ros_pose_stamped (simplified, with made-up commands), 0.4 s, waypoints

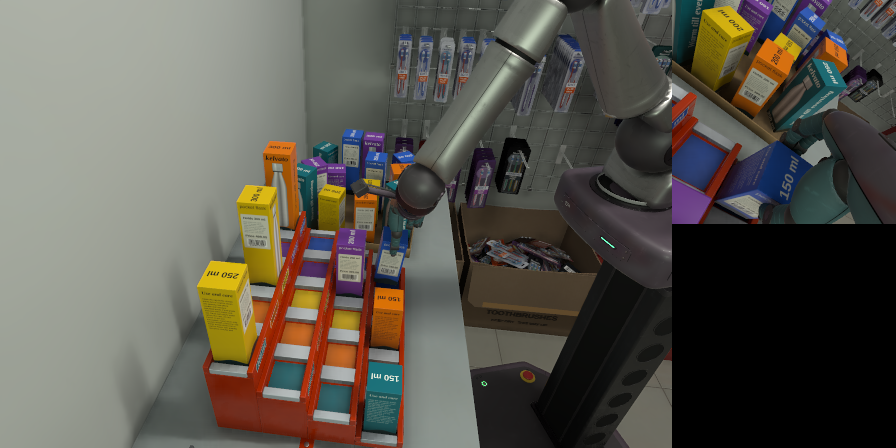R 464 -124 133, 7 -3 -100, -31 -95 0, 47, tips 15 13 124, 24 75 125, 6 75 125, -10 42 56, -22 42 51. Base. Camera 731 596 721, -16 -80 -59, -98 18 1
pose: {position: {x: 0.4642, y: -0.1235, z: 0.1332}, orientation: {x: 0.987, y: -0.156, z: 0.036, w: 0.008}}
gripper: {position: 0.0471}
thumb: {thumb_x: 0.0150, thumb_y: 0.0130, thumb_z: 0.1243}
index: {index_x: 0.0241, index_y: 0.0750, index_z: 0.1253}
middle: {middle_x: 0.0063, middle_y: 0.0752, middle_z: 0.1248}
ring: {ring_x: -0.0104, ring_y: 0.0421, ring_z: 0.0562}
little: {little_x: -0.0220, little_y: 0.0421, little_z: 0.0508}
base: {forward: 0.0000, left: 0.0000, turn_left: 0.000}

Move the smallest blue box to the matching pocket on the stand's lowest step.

pose: {position: {x: 0.4593, y: -0.1217, z: 0.1248}, orientation: {x: 0.987, y: -0.156, z: 0.027, w: 0.004}}
gripper: {position: 0.0323}
thumb: {thumb_x: 0.0159, thumb_y: 0.0331, thumb_z: 0.1213}
index: {index_x: 0.0229, index_y: 0.0636, index_z: 0.1233}
middle: {middle_x: 0.0055, middle_y: 0.0659, middle_z: 0.1220}
ring: {ring_x: -0.0101, ring_y: 0.0419, ring_z: 0.0565}
little: {little_x: -0.0214, little_y: 0.0417, little_z: 0.0510}
base: {forward: 0.0001, left: 0.0000, turn_left: 0.000}
